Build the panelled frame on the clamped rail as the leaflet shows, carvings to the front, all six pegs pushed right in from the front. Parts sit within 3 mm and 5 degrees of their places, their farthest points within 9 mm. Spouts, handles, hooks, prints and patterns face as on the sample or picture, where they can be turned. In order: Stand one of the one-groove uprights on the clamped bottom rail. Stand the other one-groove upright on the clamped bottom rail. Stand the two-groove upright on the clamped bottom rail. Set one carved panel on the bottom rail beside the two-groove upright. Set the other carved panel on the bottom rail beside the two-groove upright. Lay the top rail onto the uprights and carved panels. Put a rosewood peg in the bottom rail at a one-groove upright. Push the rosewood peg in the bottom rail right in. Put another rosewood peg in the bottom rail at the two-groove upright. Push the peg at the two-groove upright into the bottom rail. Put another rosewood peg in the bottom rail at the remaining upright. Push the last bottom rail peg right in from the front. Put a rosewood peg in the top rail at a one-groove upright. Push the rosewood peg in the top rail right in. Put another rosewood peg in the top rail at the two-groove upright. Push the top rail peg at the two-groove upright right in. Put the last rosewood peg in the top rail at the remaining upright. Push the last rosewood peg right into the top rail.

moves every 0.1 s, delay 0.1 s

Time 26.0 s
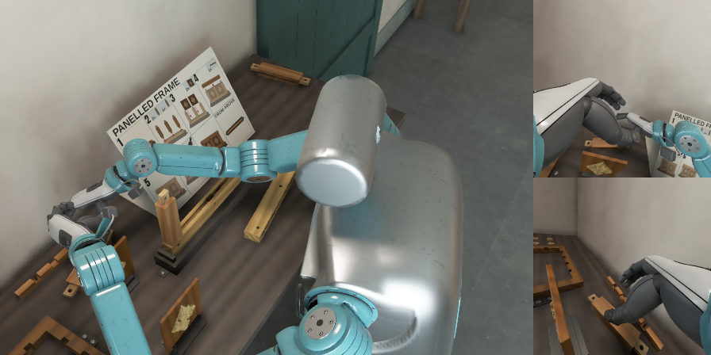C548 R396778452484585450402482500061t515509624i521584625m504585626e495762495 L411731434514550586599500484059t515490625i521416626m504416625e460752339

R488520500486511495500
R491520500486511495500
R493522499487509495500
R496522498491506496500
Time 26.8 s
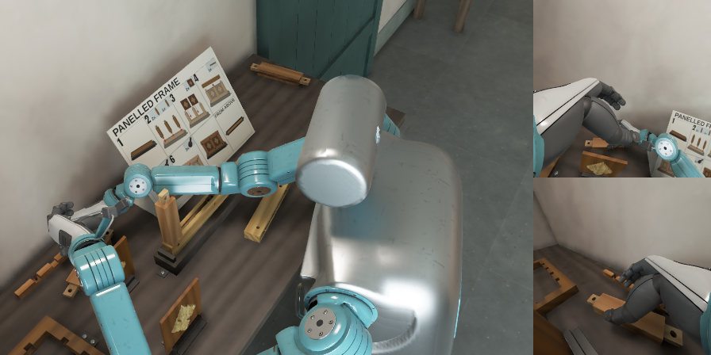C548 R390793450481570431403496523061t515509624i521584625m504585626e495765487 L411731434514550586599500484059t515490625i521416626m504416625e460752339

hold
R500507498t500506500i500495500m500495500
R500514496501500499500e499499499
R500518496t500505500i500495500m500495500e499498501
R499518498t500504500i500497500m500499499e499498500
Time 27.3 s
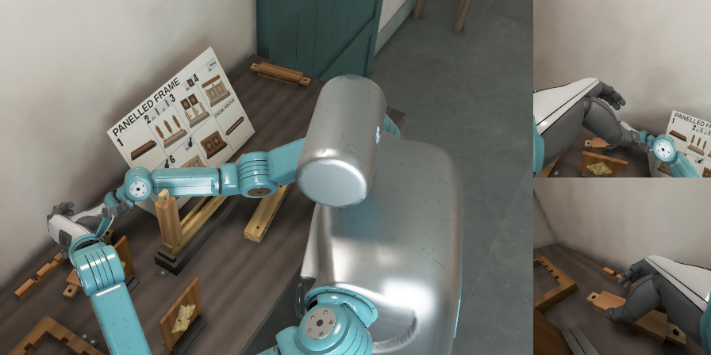C548 R390796449481571432403496523053t515513624i521581625m504581626e495765486 L411731434514550586599500484059t515490625i521416626m504416625e460752339

R500517499t500501500m500498500e499499498
R500513498t500504500i500495500m500495500e499499498
R500508499t500504500e499499499
Rt500504500i500496500m500495500e500499500
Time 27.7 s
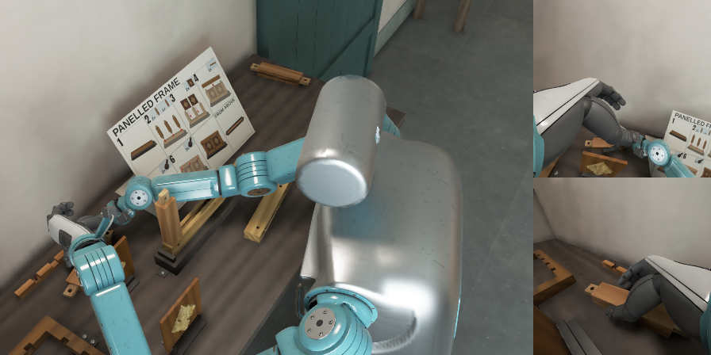C548 R390803449481571432403496523047t515516624i521577625m504578625e494765486 L411731434514550586599500484059t515490625i521416626m504416625e460752339

Rt500504500i500496500m500495500
Rt500504500i500496500m500495500
Rt500499500i500496500m500495500
Ri500501500m500495500
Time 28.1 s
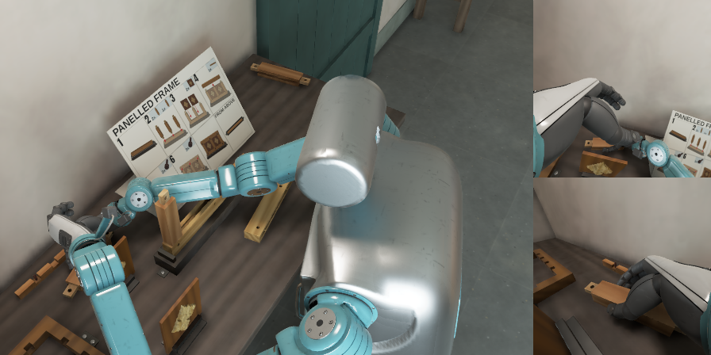C548 R390804449481571432403496523037t515520624i521572625m504571625e494764486 L411731434514550586599500484059t515490625i521416626m504416625e460752339

Rm500495500
Rt500501500i500499500m500499500
Rt500510499i500493499m500498499
Rt501519497i500488498m500496498
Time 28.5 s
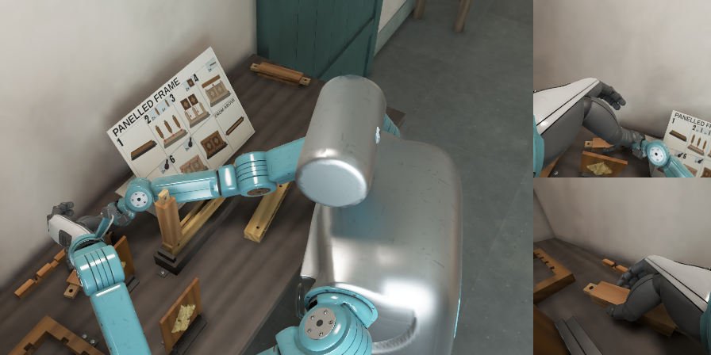C548 R390804449481571432403496523037t515518624i521572625m504567626e494764486 L411731434514550586599500484059t515490625i521416626m504416625e460752339

Rt502523494i500486496m500493497
hold
R500498500t501522494i499485496m500491497
R500489500
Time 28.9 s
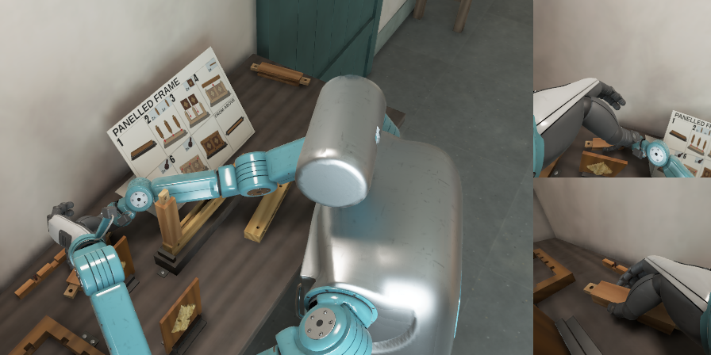C548 R390804449481571432403496523032t515521624i521570625m504567625e494764486 L411731434514550586599500484059t515490625i521416626m504416625e460752339

R500480500t502522495
R498475499504497502500
R497473498509494504500
R498471497513492505500
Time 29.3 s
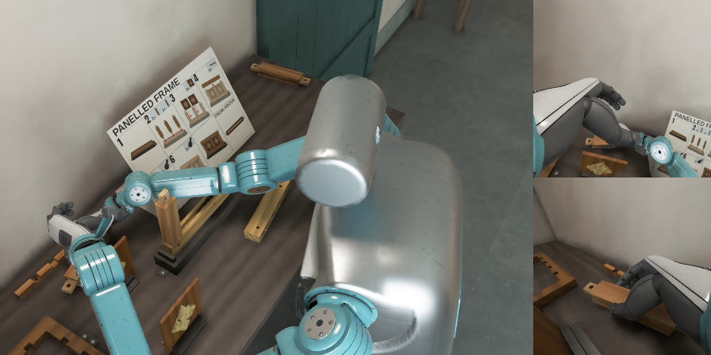C548 R390797449482572433402495521032t515521624i521569625m503566625e494764488 L411731434514550586599500484059t515490625i521416626m504416625e460752339

R499469498514490505500
R501468499515489506500
R503467499515489506500
R505469500514489506500
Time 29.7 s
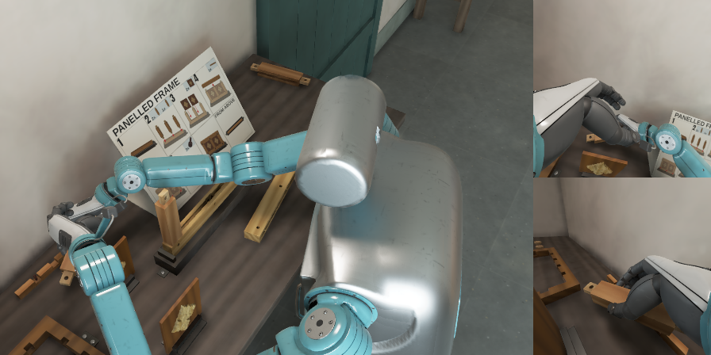C548 R389785448484583447401484506032t515521624i520569625m503566625e491758490 L411731434514550586599500484059t515490625i521416626m504416625e460752339

R506469501514489506500
R509472501514489505500
R510474501514488506500
R512477502514488506500
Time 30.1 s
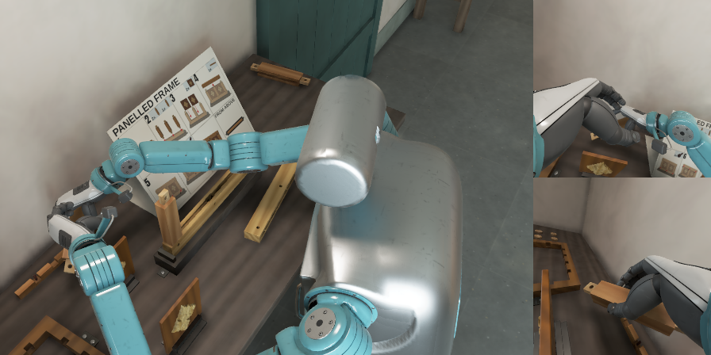C548 R392772449484591463404477486032t515521624i520569625m503566625e489753494 L411731434514550586599500484059t515490625i521416626m504416625e460752339

R513480504513488506500
R514483504513488506500
R515486504513488506500
R516489504512488506500
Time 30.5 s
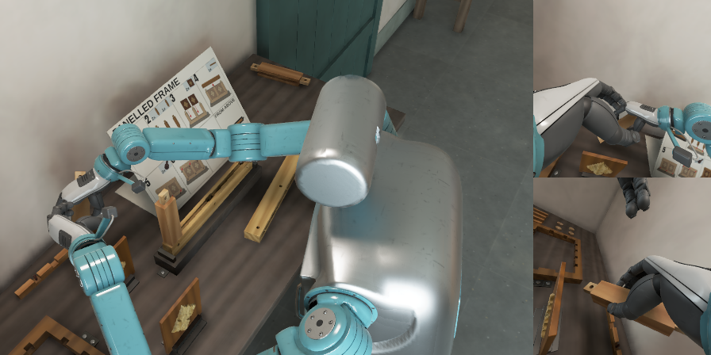C548 R397764451480596479410474464032t515521624i520569625m503566625e489750499 L411731434514550586599500484059t515490625i521416626m504416625e460752339

R516492504511489505500
R513495504509491504500
R509496502507493503500
R504498501
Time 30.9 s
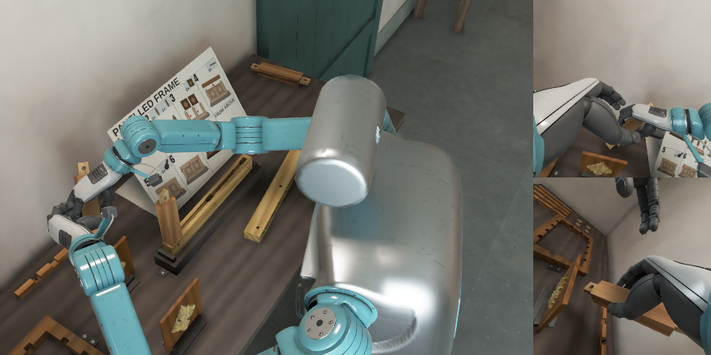C548 R403760453475596491419474447032t515521624i520569625m503566625e490749504 L411731434514550586599500484059t515490625i521416626m504416625e460752339

hold
hold
R500500500 B499499499
B495494491
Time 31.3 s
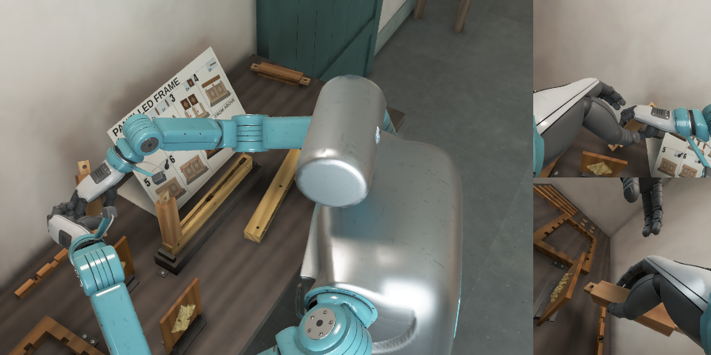C548 R404760454474596493421475443032t515521624i520569625m503566625e491749505 L411731434514550586599500484059t515490625i521416626m504416625e460752339

B486484475
R502499502500500501500 B476473458
B468465445
B463461437
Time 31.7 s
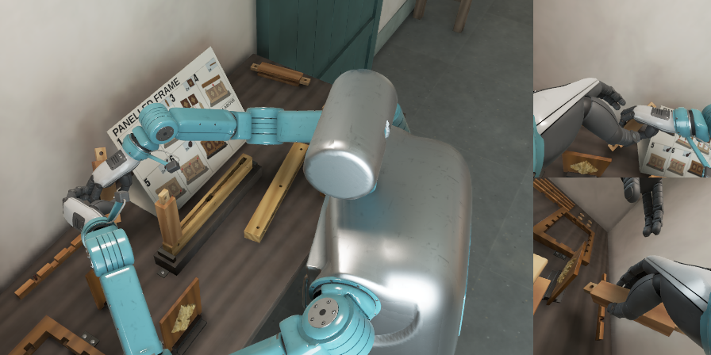C548 R414760468474596495418475449032t515521624i520569625m503566625e504749514 L419732449520550585597500478059t515490625i521416626m504416625e462752351

B461460435
B463462439
B469468448
B478476461
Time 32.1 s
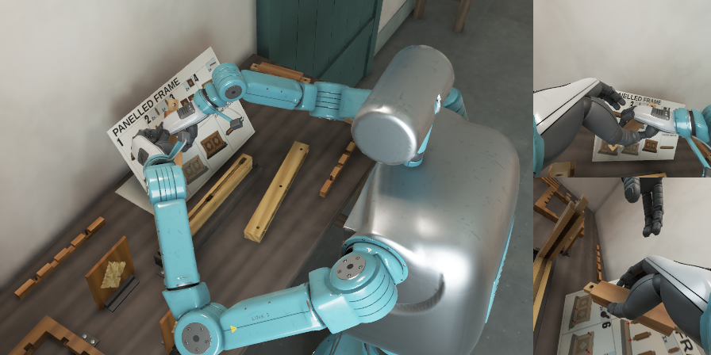C548 R448760508473596500410475465032t515521624i520569625m503566625e545749535 L449731487535550579591500459059t515490625i521416626m504416625e472752383

Rt501523494 B488486478
hold
hold
hold
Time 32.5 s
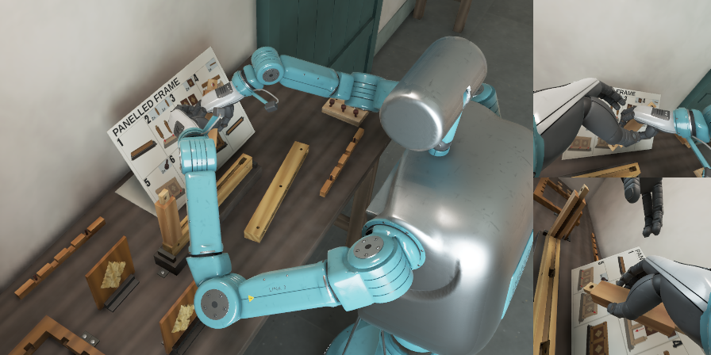C548 R464760521473596502407474473032t515521624i520569625m503566625e563749541 L464731501541550576588500453059t515490625i521416626m504416625e478752395

hold
hold
hold
hold
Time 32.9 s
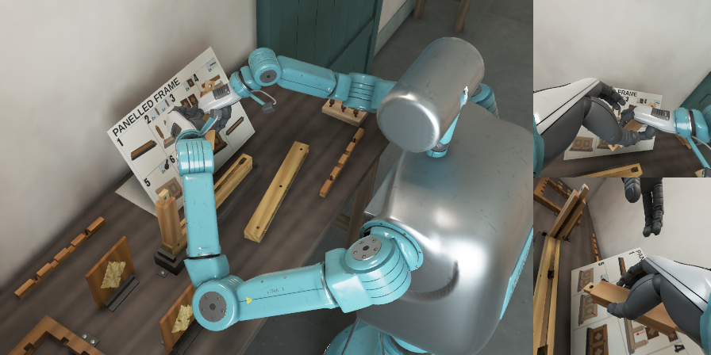C548 R463760521473596502407475472032t515521624i520569625m503566625e562749541 L463731500541550576588500453059t515490625i521416626m504416625e478752394

R503500499503498500500
R507500499506495501500
R511501498510492502500
R513502498512490502500
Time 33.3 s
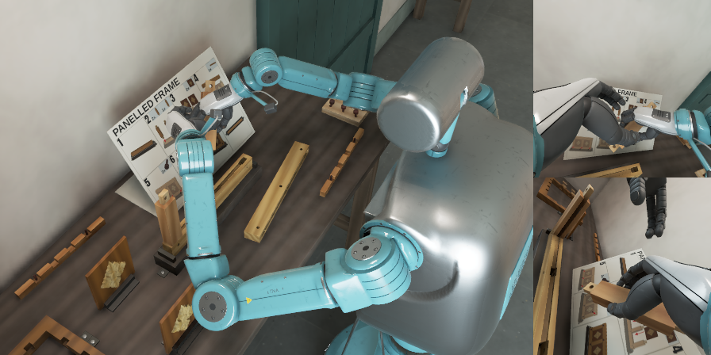C548 R464760520472596505408475468032t515521624i520569625m503566625e563749542 L463731500541550576588500453059t515490625i521416626m504416625e478752394

R515501497513488502500
R516501497514488502500
R517501497514488503500
R517501497514488502500
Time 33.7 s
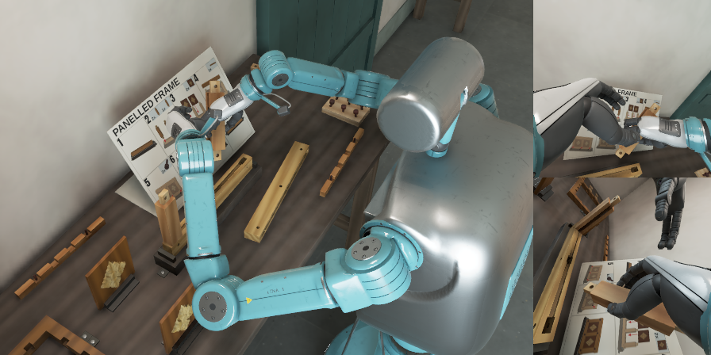C548 R470761520467593519416480450032t515521624i520569625m503566625e567750545 L463731500541550576588500453059t515490625i521416626m504416625e478752394

R517499498514488502500
R518498497514488502500
R519499497514488502500
R518499498514488503500
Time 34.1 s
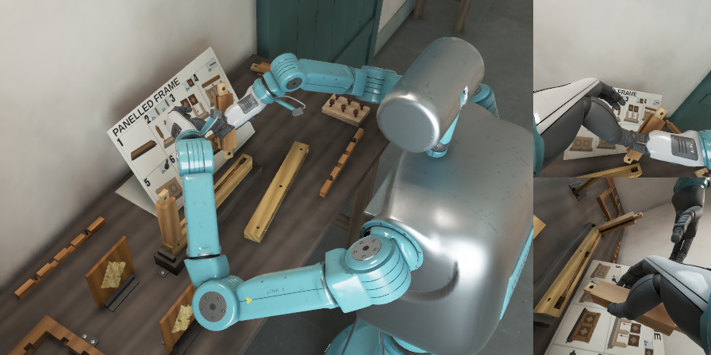C548 R477760519460586531427490433032t515521624i520569625m503566625e572750549 L463731500541550576588500453059t515490625i521416626m504416625e478752394

R517501498514488503500
R516502497513488502500
R512505498513489502500
R508508499512490502500
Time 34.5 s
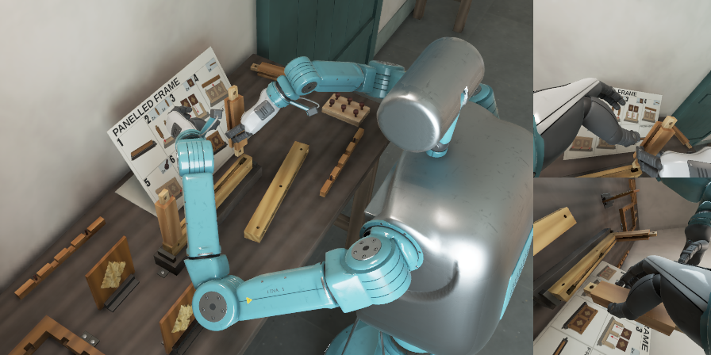C548 R484760518450577540440503420032t515521624i520569625m503566625e577749553 L463731500541550576588500453059t515490625i521416626m504416625e478752394

R505512500508493501500
R502513500504496500500
R500509500
hold
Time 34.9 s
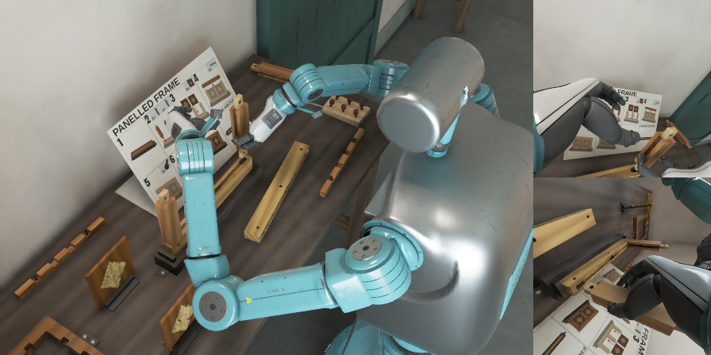C548 R487765518444571543449512415032t515521624i520569625m503566625e580750554 L463731500541550576588500453059t515490625i521416626m504416625e478752394

hold
hold
R501505500500500502500 L506500507502501499500
R502509499500500504500 L513501515504501498500
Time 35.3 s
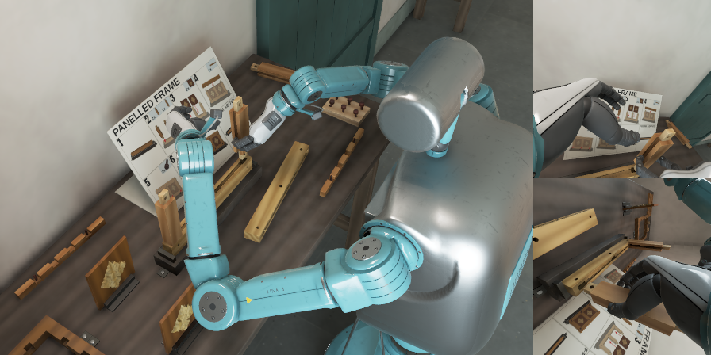C548 R486766518444571543449512415032t515521624i520569625m503566625e580750554 L463731501541550576588500453059t515490625i521416626m504416625e478752394

R502510500t501523494m501493498 L520501525506502496500
R501508500 L525500531508503495500
R500506500500500501500 L528500535509503495500
R500505500 L530499536509503495500
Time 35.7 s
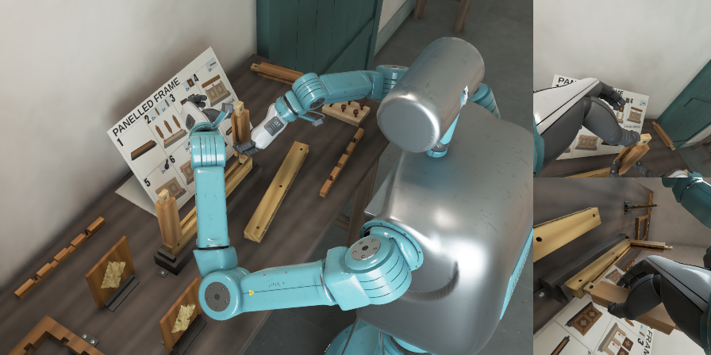C548 R487770518442569543449511415032t515521624i521569625m504566626e583753554 L472731512547540579586499449059t515490625i521416626m504416625e480756402

L531496537509503495500
L531495537508503495500
L530495537508503495500e511502528
L530496536509503495500e509499524
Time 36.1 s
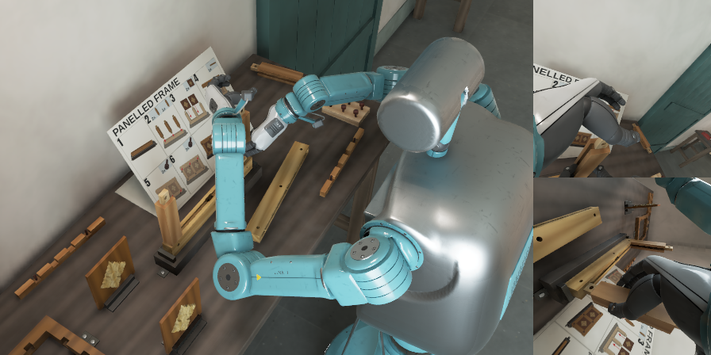C548 R487770518441568543449510415032t514521624i521569625m504566625e584754554 L486729527553526581584499445059t515490625i521416626m504416625e487760415

L527503533509503494500e514505522
L523510528509503494500e519512519
L514516518507502496500
L505516507504501498500
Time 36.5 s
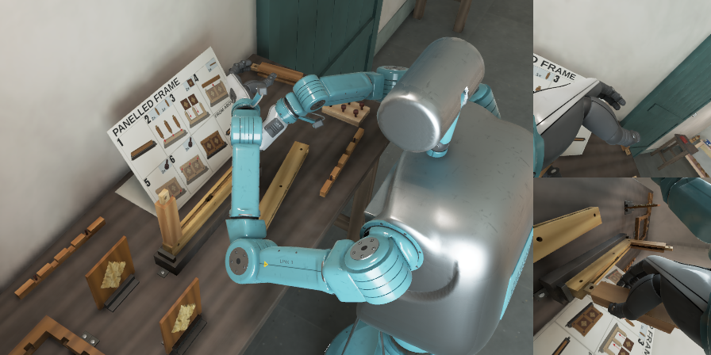C548 R487770518441568543449510415032t514521624i521569625m504566626e584754554 L497730540558511580581500441059t515490625i521416626m504416625e492762424

L501511501
hold
L500501500
Rt503523494
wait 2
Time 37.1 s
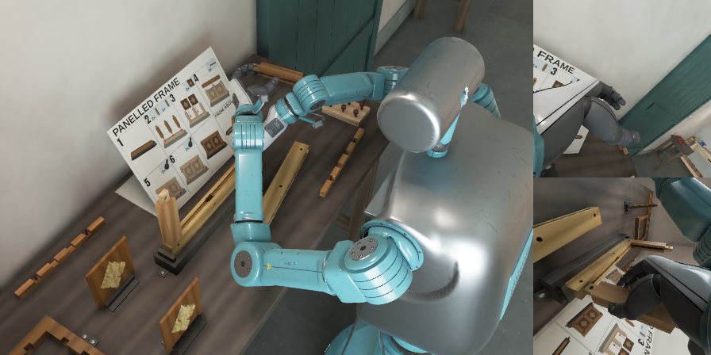C548 R487770518441568543449510415032t514521624i521569625m504566626e584754554 L498734541559509580581500441059t515490625i521416626m504416625e495765424

hold
L499500500
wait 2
Rt504523494
hold
L500503500
R500501502 L500508500
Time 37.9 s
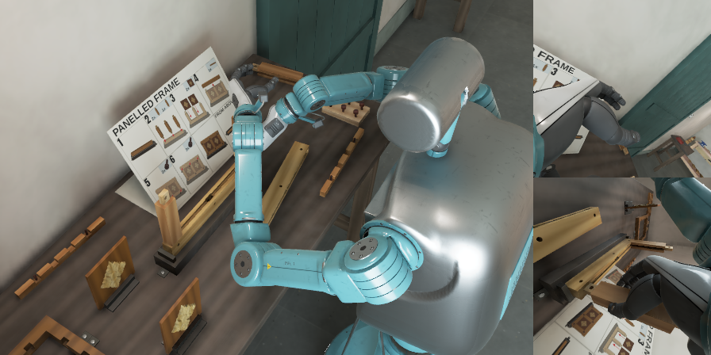C548 R487770518441568543449510415032t514521624i521569625m504566626e584754554 L497734541559509580581500441059t515490625i521416626m504416625e495765424

L499512500
L499513500
R500504502 L499517501
R500509502 L499521501
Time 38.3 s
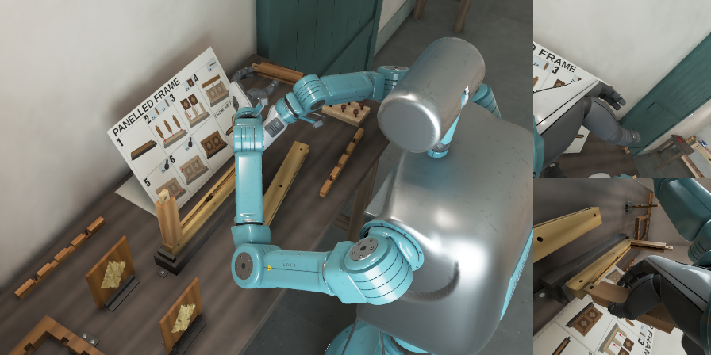C548 R487770518441568543449510415032t515522624i521570625m504567626e584754554 L498736541559510580581501441059t515490625i521416626m504416625e495766423

R499513502 L498523501
R500512501 L499522501
R500512501 L500521500
R500512502 L499522500
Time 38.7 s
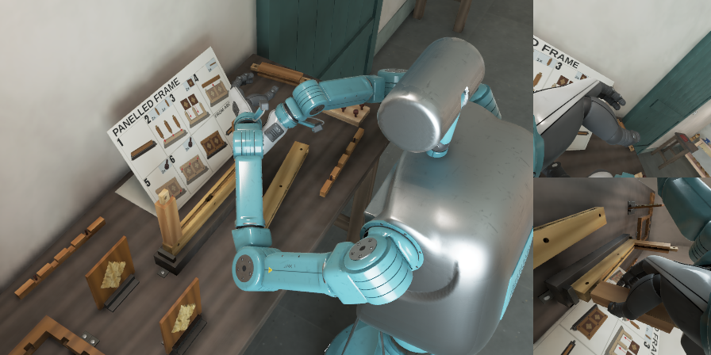C548 R487775518441569543449510415032t515522624i521570625m504567626e585756553 L497742541559512580581501441059t515490625i521416626m504416625e496768422

R500509501 L499518500
L498518501
hold
hold
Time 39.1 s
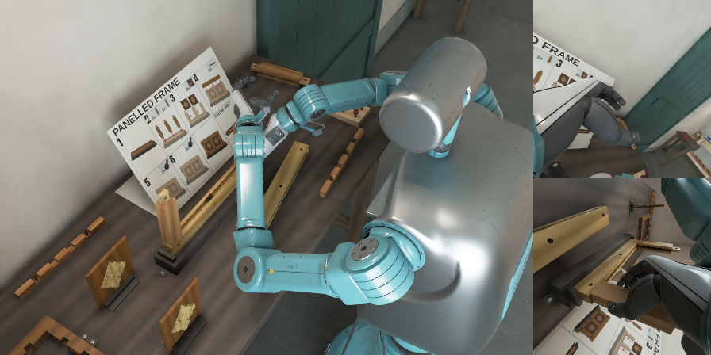C548 R487777518440568543449510415032t514522624i520570625m504567626e586757553 L498744541559514580580502441059t515490625i521416626m504416625e496768422

L498516500
R499508502 L498517500
R499509502 L498519500
L498520500
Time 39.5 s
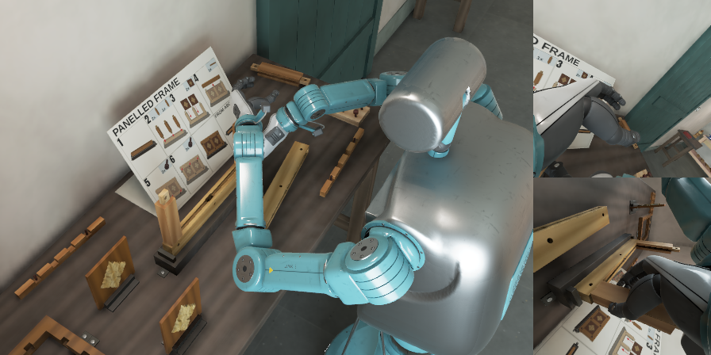C548 R487777518440568543449509415032t514522624i520570625m504567626e586757553 L498744541559516580580502440059t515490625i521416626m504416625e496767422

Rt505522494
hold
hold
R499510502 L497522500
R499511502 L497523500
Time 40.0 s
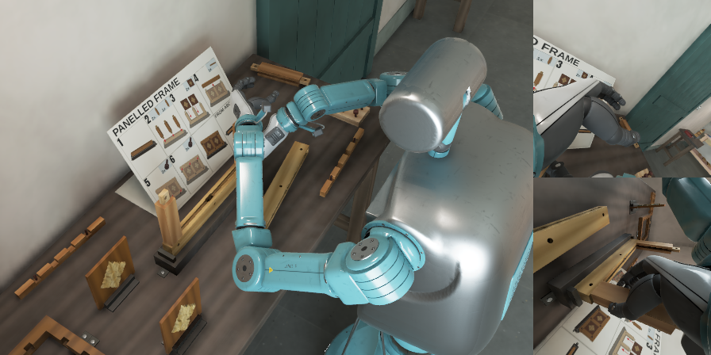C548 R487777518440567543449509415032t514521624i520570625m504566625e586758553 L498745541558517579580502440059t515490625i521416626m504416625e495767422

L497524500
hold
hold
hold
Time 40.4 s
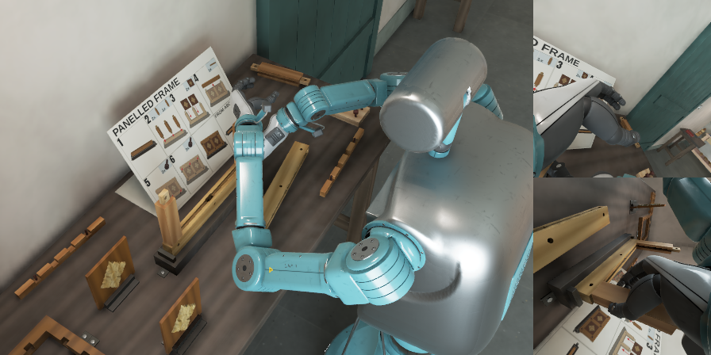C548 R487778518440567543449509415032t514521624i520569625m504566625e586758553 L498745541558518579580503440059t515490625i521416626m504416625e495767422

R500506502499500498500 L498512500
R500503501498500499500 L498501500
R500501501498500500500 L497487500
R501500501499501501500t504517497i500489498m500494498 L497474497507499494500e499498501
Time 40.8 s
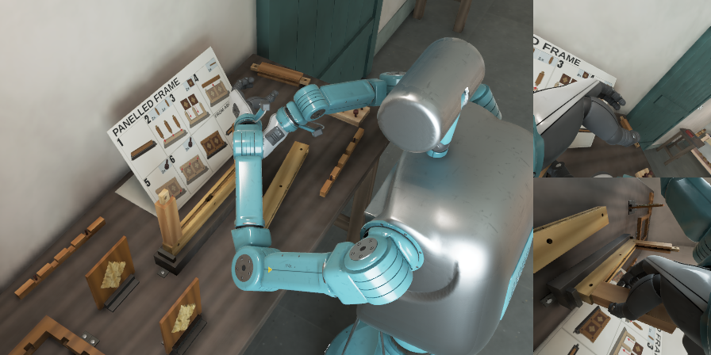C548 R487777518440568542449508415032t514521624i520569625m504567626e587758553 L497744541558517579581500441059t515490625i521416626m504416625e495767422

Rt501506499i500496499m500498499 L491467487502498498500
R500501500500500500500t500499500i500501500m500501500 L482471475497497502500
Ri500501500m500501500 L474481465495497503500
Rt500499500i500502500m500502500 L470492460495498503500
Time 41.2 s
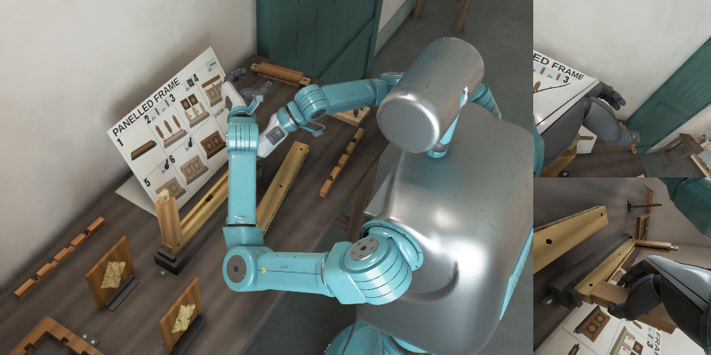C548 R487777518440568542448507415035t514520624i520571625m504568626e587758553 L492732534556517581582500443059t515490625i521416626m504416625e491764420

Rt500498500i500502500m500502500 L469499458495498503500
R502500499t500495500i500506500m500507500 L468502458495498503500
R509497494t500489500i500511500m500514499 L469504458495499503500e486489458
R516495490500501500500t501491500i500510500m500514499 L469503458495499503500
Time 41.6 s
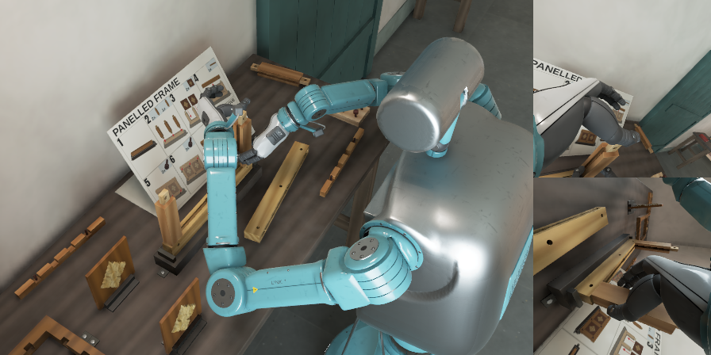C548 R488777518440568542448507415043t514516624i520576625m504573626e587758553 L478732516552526581584499446060t515490625i521416626m504416625e484760405

R517495489499505501500t501495500m500509500 L468503458494498503500
R514497491499510502500i501503500m500503500 L468502458494498503500
R510498494498514503500 L468501458494498504500
R508498496498516504500 L468500458495498504500
